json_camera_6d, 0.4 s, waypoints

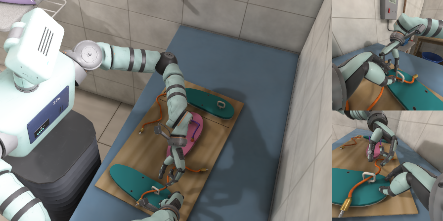R 0 288 1099, -36 19 91, 79 -47 40, 11, tips 13 23 104, 13 56 105, 5 37 62. L -5 224 1095, -58 79 23, -62 -60 50, 11, tips 12 -23 104, 13 -56 105, 6 -36 62. Base. Camera 1874, 3 -63 -78
{"right": {"position": [0.000, 0.288, 1.099], "rotation": [-0.502, -0.865, -0.019, 0.788, -0.465, 0.404], "gripper": 0.011, "thumb": [0.013, 0.023, 0.104], "index": [0.013, 0.056, 0.105], "middle": [0.005, 0.037, 0.062]}, "left": {"position": [-0.005, 0.224, 1.095], "rotation": [-0.531, -0.146, -0.835, -0.622, -0.602, 0.501], "gripper": 0.011, "thumb": [0.012, -0.023, 0.104], "index": [0.013, -0.056, 0.105], "middle": [0.006, -0.036, 0.062]}, "base": [0.000, 0.000, 0.000]}

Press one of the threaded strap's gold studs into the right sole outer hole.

{"right": {"position": [-0.001, 0.291, 1.103], "rotation": [-0.503, -0.864, -0.019, 0.786, -0.467, 0.406], "gripper": 0.011, "thumb": [0.008, 0.022, 0.104], "index": [0.013, 0.056, 0.105], "middle": [0.005, 0.037, 0.062]}, "left": {"position": [-0.011, 0.216, 1.081], "rotation": [-0.447, -0.039, -0.893, -0.757, -0.515, 0.402], "gripper": 0.012, "thumb": [0.012, -0.022, 0.104], "index": [0.013, -0.057, 0.105], "middle": [0.006, -0.037, 0.063]}, "base": [0.000, 0.000, 0.000]}
